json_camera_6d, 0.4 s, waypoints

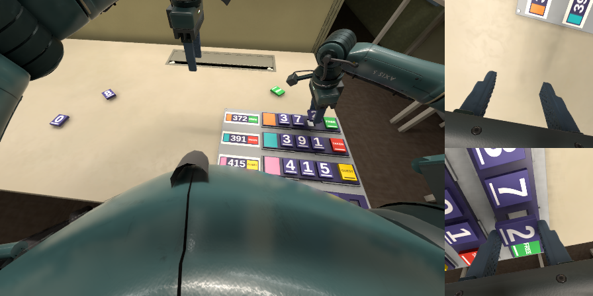R 311 -115 529, 26 53 81, 10 -85 52, 48. L -76 -248 441, 0 53 85, -12 84 -53, 58. Base. Head -8 58. Camera 448, 0 -53 -85
{"right": {"position": [0.311, -0.115, 0.529], "rotation": [-0.961, 0.051, 0.272, 0.102, -0.847, 0.522], "gripper": 0.048}, "left": {"position": [-0.076, -0.248, 0.441], "rotation": [0.993, 0.101, -0.064, -0.120, 0.842, -0.526], "gripper": 0.058}, "base": [0.000, 0.000, 0.000], "head": [-0.144, 1.007]}

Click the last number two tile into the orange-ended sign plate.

{"right": {"position": [0.316, -0.103, 0.548], "rotation": [-0.960, 0.044, 0.276, 0.111, -0.846, 0.522], "gripper": 0.038}, "left": {"position": [-0.076, -0.247, 0.441], "rotation": [0.993, 0.101, -0.064, -0.120, 0.842, -0.526], "gripper": 0.058}, "base": [0.000, 0.000, 0.000], "head": [-0.144, 1.007]}
